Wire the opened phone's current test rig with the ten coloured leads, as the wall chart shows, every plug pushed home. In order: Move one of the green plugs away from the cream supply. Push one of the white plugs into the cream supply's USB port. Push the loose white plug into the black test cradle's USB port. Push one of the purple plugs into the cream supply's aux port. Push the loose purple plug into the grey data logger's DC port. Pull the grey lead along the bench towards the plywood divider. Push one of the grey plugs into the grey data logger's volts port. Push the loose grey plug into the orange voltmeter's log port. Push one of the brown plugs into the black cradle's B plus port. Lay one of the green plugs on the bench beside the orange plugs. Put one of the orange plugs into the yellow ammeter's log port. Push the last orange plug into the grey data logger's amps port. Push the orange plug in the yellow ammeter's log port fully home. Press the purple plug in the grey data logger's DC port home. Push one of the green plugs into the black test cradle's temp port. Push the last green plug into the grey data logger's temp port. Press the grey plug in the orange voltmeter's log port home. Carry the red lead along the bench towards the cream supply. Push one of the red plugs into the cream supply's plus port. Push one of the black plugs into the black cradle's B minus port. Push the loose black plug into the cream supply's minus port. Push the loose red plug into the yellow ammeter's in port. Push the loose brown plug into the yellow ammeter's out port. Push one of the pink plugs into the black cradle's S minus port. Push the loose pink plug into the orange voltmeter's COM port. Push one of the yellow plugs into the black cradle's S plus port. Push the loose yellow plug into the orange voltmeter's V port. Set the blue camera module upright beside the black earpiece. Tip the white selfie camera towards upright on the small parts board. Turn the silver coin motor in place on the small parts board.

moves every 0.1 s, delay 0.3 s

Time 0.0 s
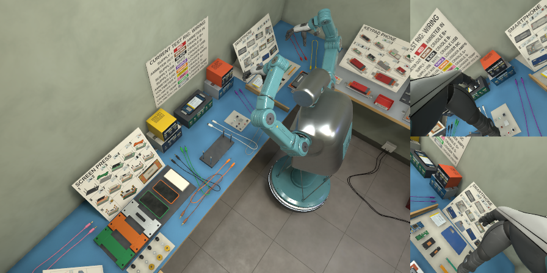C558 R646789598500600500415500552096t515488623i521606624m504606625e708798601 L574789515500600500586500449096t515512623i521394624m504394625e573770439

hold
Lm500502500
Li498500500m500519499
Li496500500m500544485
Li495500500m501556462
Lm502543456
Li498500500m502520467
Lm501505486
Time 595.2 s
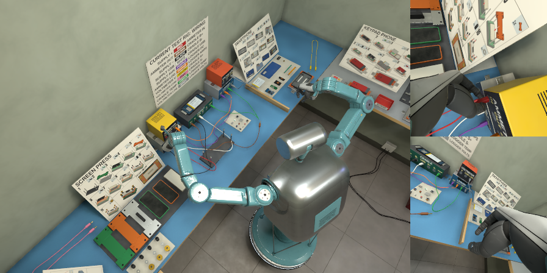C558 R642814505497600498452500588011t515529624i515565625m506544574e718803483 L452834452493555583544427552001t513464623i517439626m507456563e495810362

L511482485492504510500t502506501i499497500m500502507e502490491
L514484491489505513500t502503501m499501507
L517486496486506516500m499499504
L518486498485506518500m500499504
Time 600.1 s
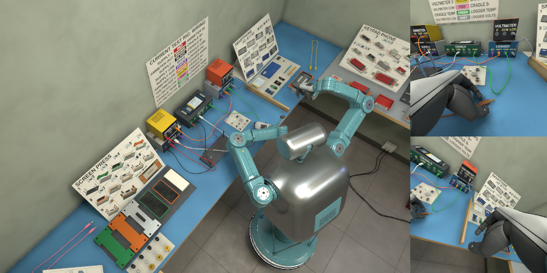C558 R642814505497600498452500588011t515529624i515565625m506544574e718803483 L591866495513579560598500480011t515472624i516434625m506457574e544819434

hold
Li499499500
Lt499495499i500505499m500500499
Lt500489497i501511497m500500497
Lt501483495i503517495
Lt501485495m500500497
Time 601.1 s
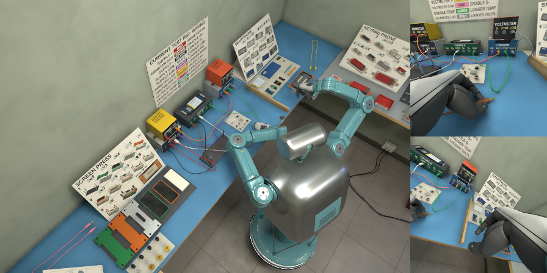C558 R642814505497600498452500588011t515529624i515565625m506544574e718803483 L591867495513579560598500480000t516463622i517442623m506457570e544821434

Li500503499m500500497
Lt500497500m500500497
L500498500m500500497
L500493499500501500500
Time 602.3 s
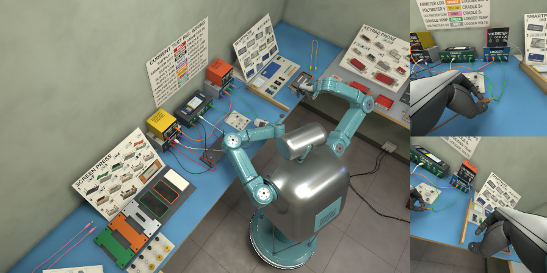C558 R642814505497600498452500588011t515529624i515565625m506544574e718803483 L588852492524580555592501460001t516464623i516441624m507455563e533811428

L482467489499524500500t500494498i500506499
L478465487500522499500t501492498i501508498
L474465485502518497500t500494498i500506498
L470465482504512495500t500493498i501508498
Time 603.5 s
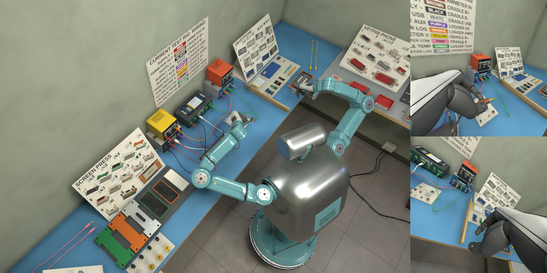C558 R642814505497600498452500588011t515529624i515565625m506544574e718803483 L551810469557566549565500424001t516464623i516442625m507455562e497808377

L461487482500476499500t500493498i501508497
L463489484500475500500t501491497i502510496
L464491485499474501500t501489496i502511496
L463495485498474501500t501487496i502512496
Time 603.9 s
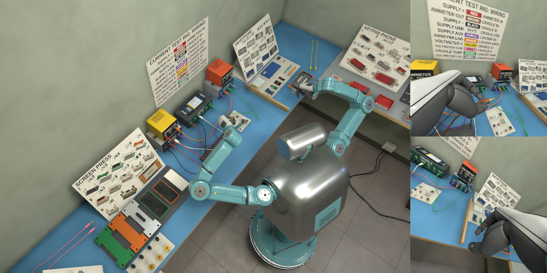C558 R642814505497600498452500588011t515529624i515565625m506544574e718803483 L533803461539564566586500449000t516464623i516442624m507455562e496806365

L462500485497475501500t501486495i502513495
L460505486496475500500
L460509486495475500500t502486495i503515494e501495498
L461513487494477500500e501497500
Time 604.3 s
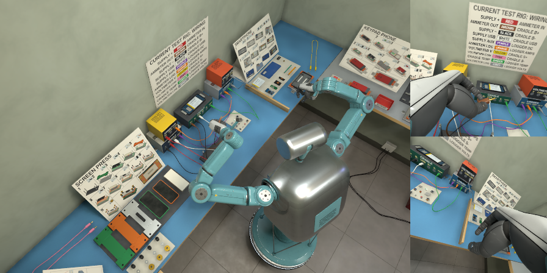C558 R642814505497600498452500588011t515529624i515565625m506544574e718803483 L518801456516565574598500479000t516463623i516442624m507455562e496804363

L462516488494478500500
L464519490494480500500
L466520492494481500500
L469522495494482499500e501499507
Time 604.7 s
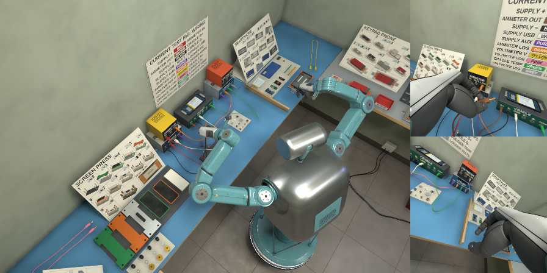C558 R642814505497600498452500588011t515529624i515565625m506544574e718803483 L501807450492571570599499513000t516463623i517442624m507455562e496803363

L472524498494482498500t501487496i501513495e502494507
L474524500494484498500t501489496i501511496e503491509
L475525502494484498500t501487496i501513495e503491511
L475524504496482498500t501489496i501511496e505488517
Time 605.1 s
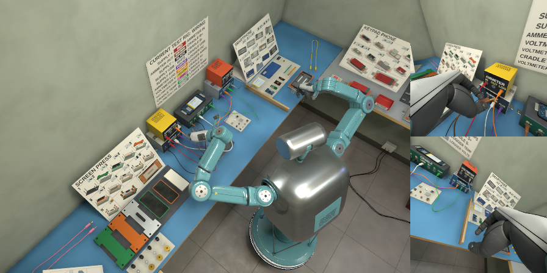C558 R642814505497600498452500588011t515529624i515565625m506544574e718803483 L486816447476577559592499539000t516463623i517442624m507455562e496803365

L477522507498481499500t502487495i502513495e506488522
L479519511500480501500t502485495i503515495e508488529
L481515514502482502500e509489529
L482513515502487502500t501486495i502515494e508494527
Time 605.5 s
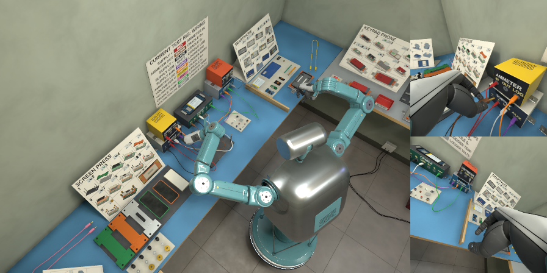C558 R642814505497600498452500588011t515529624i515565625m506544574e718803483 L475826448465581547579500561000t516463623i516442624m507455562e498799372

L484511514501492502500e506498520
L487508511
L492505507t501488495i502513495
Lt501493498i501507498
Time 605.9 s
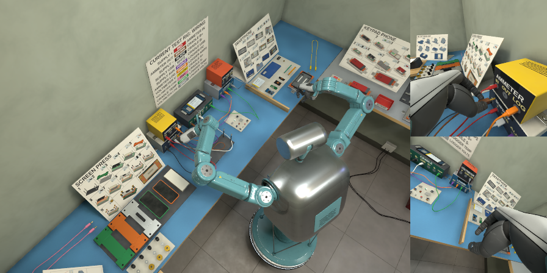C558 R642814505497600498452500588011t515529624i515565625m506544574e718803483 L467832454453579540565500576000t516463624i516442625m507455562e502796383

L499501501t501495498i501505498
hold
hold
hold
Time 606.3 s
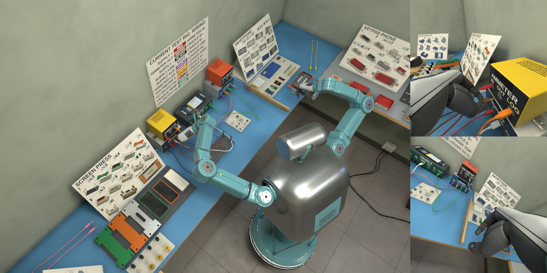C558 R642814505497600498452500588011t515529624i515565625m506544574e718803483 L465833456453579540565500576000t517463624i516442625m507455562e502796385

hold
L500499500
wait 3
L497500502
L494500504
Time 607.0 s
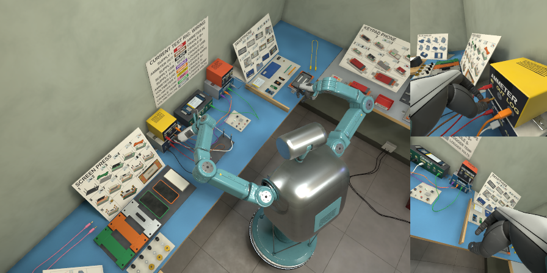C558 R642814505497600498452500588011t515529624i515565625m506544574e718803483 L465833456453579540565500576000t517463623i516442624m507455562e502796385

L494500504
L496500503t500495499
L497500502
L497500503
L496501503
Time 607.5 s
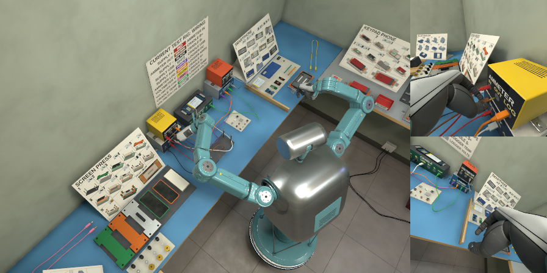C558 R642814505497600498452500588011t515529624i515565625m506544574e718803483 L463833457453579540565500576000t517464623i516442624m507455562e502797386

L497501503
L498500501
hold
hold
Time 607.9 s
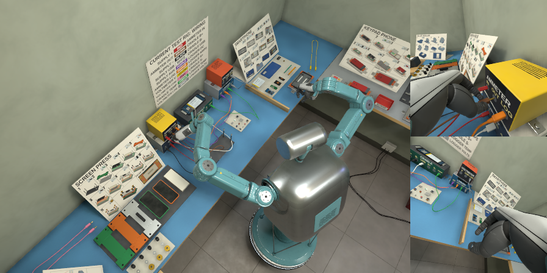C558 R642814505497600498452500588011t515529624i515565625m506544574e718803483 L462833458453579540565500576001t516464624i516442624m507455562e503797387

hold
L500500502
hold
L500500503
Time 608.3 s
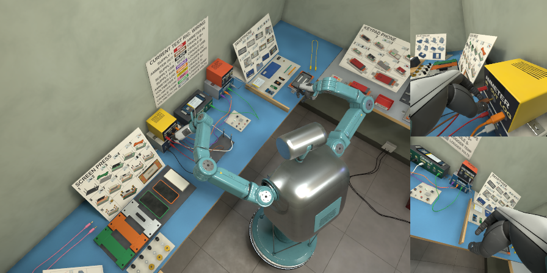C558 R642814505497600498452500588011t515529624i515565625m506544574e718803483 L461833458453579540565500576001t516464624i516442624m507455562e503797387

L499500503t501492498i501507498
L498500503t501491497i501509497
L497501502t501489496i502511496
Lt501488496i502513496
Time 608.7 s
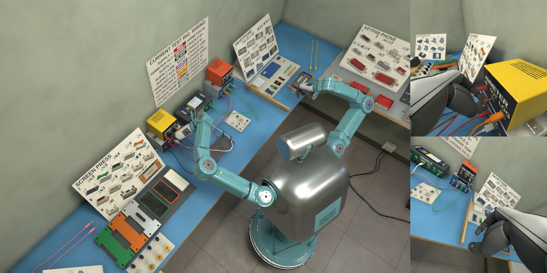C558 R642814505497600498452500588011t515529624i515565625m506544574e718803483 L461833459453579540565500576000t516464624i516442624m507455562e503797388

Lt502486495i503515495
Li503516494
hold
hold
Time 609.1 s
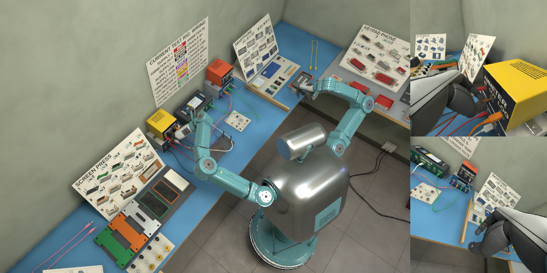C558 R642814505497600498452500588011t515529624i515565625m506544574e718803483 L461833459453579540565500576000t515463623i516442625m507455562e503797388

L499500501
hold
hold
L498501502
L497501502
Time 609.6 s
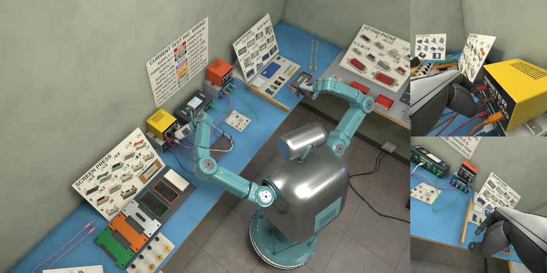C558 R642814505497600498452500588011t515529624i515565625m506544574e718803483 L461833459453579540565500576000t516463624i516442625m507455562e503797388

hold
L498501502
hold
L500500501
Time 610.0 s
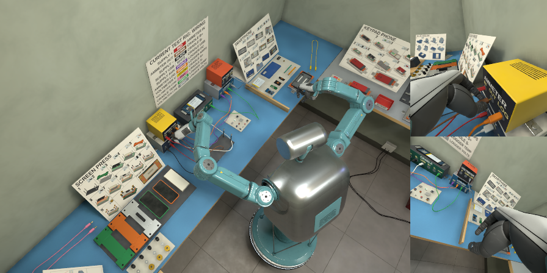C558 R642814505497600498452500588011t515529624i515565625m506544574e718803483 L460833459453579540565500576000t516463624i517442625m507455562e503797388

hold
L499500501t503482493i503518492
L498500503t504478491i504522490
L497501505t504477490i504523489
L496501506t504476490
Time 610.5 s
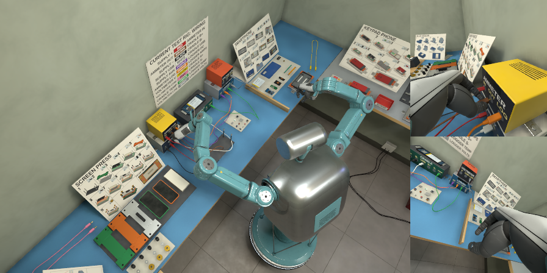C558 R642814505497600498452500588011t515529624i515565625m506544574e718803483 L460833460453579540565500576000t516463624i517442625m507455562e503797388

L494501507
L493502508
L493503508
hold
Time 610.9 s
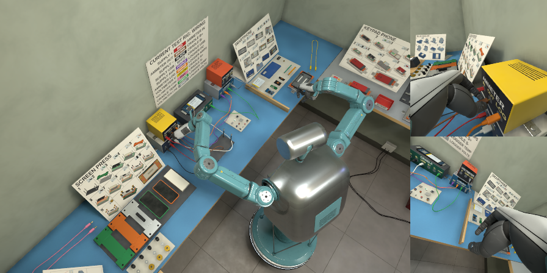C558 R642813505497600498452500588011t515529624i515565625m506544574e718803483 L460833460453579539565501576000t515462623i516443624m507455562e503797390

L496503506
hold
Lt508477490
L498502503t506483493i503518493
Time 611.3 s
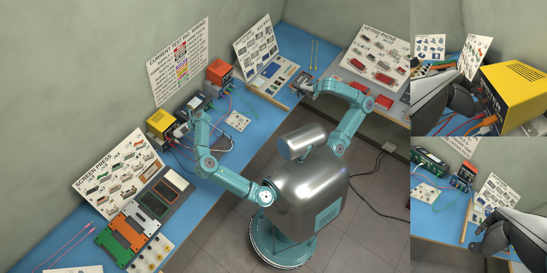C558 R642814505497600498452500588011t515529624i515565625m506544574e718803483 L458833462453579539565501576000t513462623i516442624m507455562e504797391

L500501500t502494498i501506498
L502501497t500501500i500499500
L502501497t500501500i500499500
L502500497t499502500i500499500
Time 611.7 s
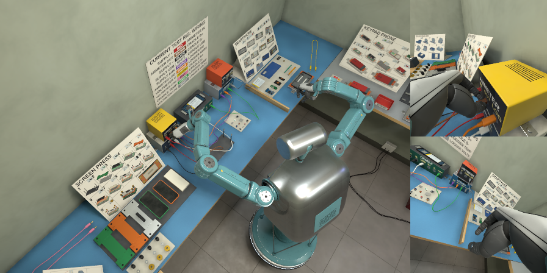C558 R642814505497600498452500588011t515529624i515565625m506544574e718803483 L458833461453579540565500576000t514462623i516442625m507455562e504797390

L504494495t499502500i500498500
L509487491t499504500i500496500
L517481481501503500500i500497500
L525479471501506500500t501505500m500500502
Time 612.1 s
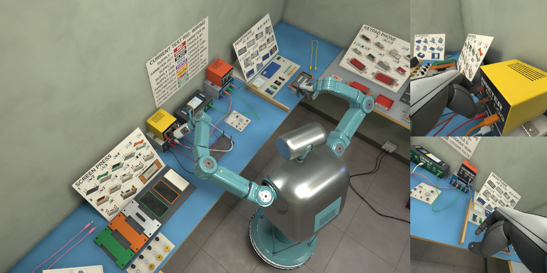C558 R642814505497600498452500588011t515529624i515565625m506544574e718803483 L460832460453579540565500576003t513465624i516439625m507455562e503797389

L530481461501510501500i499499500m500502507
L530485457500515501500m500501505
L521491460497523501500t501502501i499499501m500501507
L509495467494529501500m500500505
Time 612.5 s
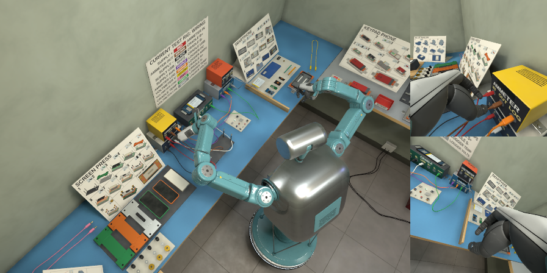C558 R642814505497600498452500588011t515529624i515565625m506544574e718803483 L471823447457577546573500568009t514470624i515436625m507456566e500794374

L498500476492531500500m499500505
L492502482492531500500m499500503
L489503485492532500500m500500502e502532461
L489503486492532500500
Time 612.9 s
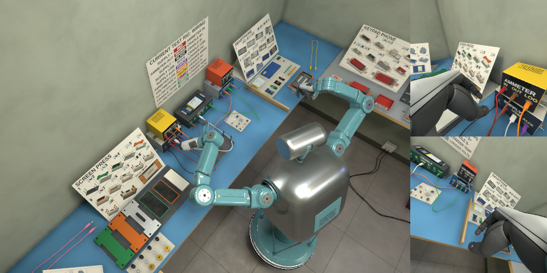C558 R642814505497600498452500588011t515529624i515565625m506544574e718803483 L475822435474581553592505538011t515472624i515435626m507457572e498801350

L488504486492531501500m500500501
L488503487492531501500
L488504487492532501500
L489503487492532501500
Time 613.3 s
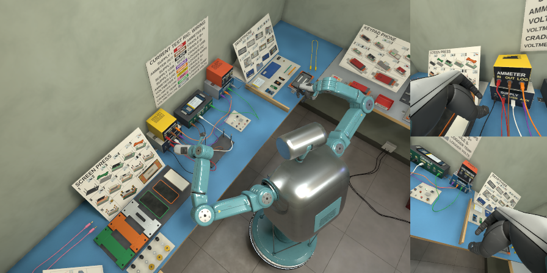C558 R642814505497600498452500588011t515529624i515565625m506544574e718803483 L471823429498587550600507493011t515472625i515435626m507457574e500813336

L489504488492531501500
L490504489492529500500
L493503492494523500500
L495501494496516501500
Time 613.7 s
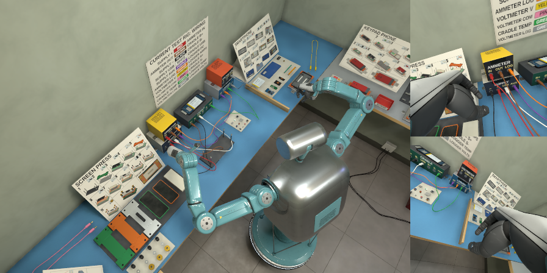C558 R642814505497600498452500588011t515529624i515565625m506544574e718803483 L467825423517592536586504449011t515472625i515435626m506457574e501816332

L498501497497509501500
hold
L500500500
hold
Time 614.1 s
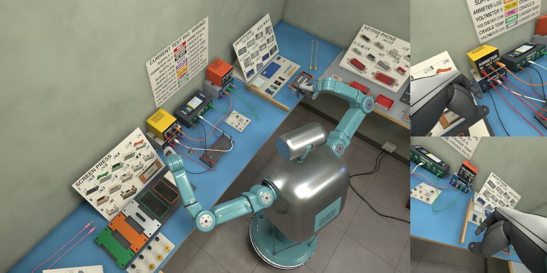C558 R642814505497600498452500588011t515529624i515565625m506544574e718803483 L465826420525594524570500429011t515472625i515435626m506457574e500815334

hold
B501505502
B502514506
B504524511
B505533515
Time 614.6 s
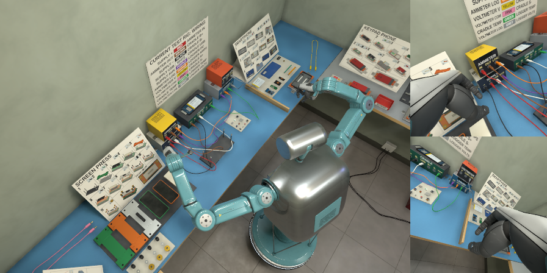C558 R641814505497600498452500588011t515529624i515565625m506544574e717803483 L464826419524594524570500429011t515472625i515435626m506457574e499815334

B506541518
B507548521
B508555524
B509560527
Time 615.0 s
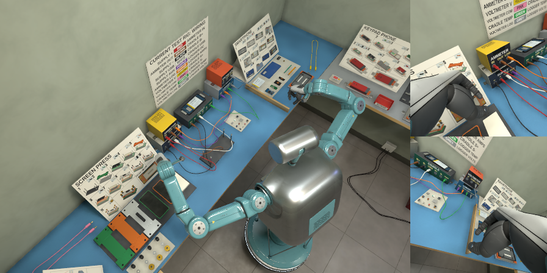C558 R623814499497600498448500586011t515529624i515565625m506544574e700803481 L450826407523594525573500431011t515472625i515435626m506457574e488815322

B509564529
B509566530
B509567530
B509567530
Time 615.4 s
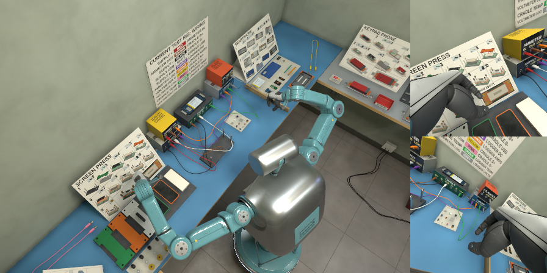C558 R589814486497600497442500581011t515529624i515565625m506544574e667803474 L423826380521594527578500438011t515472625i515435626m506457574e469815299

B509565529
B509561527
B508556525
B507551523
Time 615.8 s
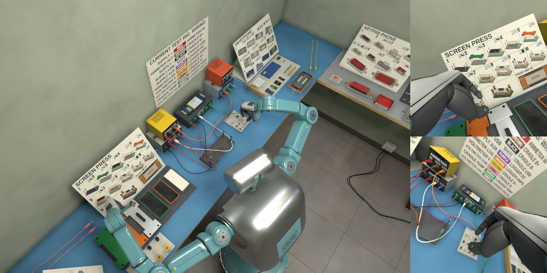C558 R551814468497600497435500576011t515529624i515565625m506544574e630803463 L396826347519594529583500445011t515472625i515435626m506457574e449815271

B507544520
B506535516
B504526512
B502517508
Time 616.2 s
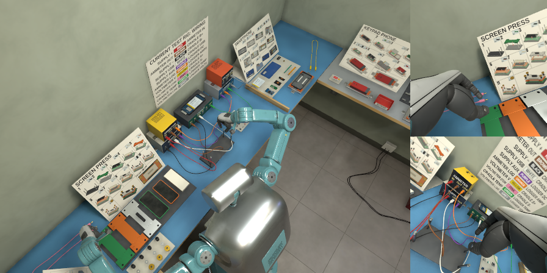C558 R523813452498600497429500571011t515529624i515565625m506544574e602803453 L377826320517594530587500451011t515472625i515435626m506457574e435815248

B501508504
hold
hold
hold
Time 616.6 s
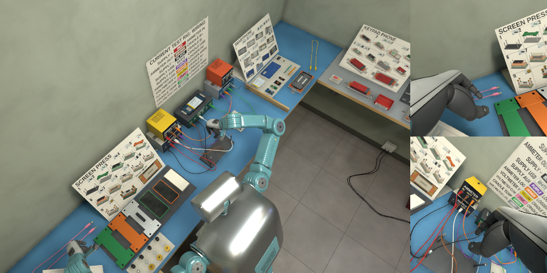C558 R513814445498600497427500569011t515529624i515565625m506544574e592803448 L371826310516594530588500453011t515472625i515435626m506457574e431815239

hold
hold
hold
L496504504
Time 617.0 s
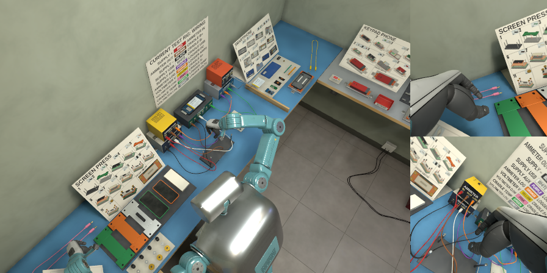C558 R513814446498600497428500569011t515529624i515565625m506544574e592803448 L371826310516594530588500453011t515472625i515435626m506457574e431815239

L492509510
L486516518
L481522524
L476527529
L474529532
